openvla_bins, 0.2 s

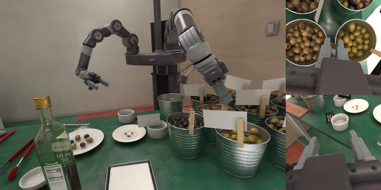R -257 -57 970, 76 45 -48, -63 28 -73, 68. L 275 11 519, 55 83 12, -19 27 -94, 15. Camera 376, -7 -95 -29

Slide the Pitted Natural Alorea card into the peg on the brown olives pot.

128 128 128 128 128 128 184 128 127 128 128 128 128 38
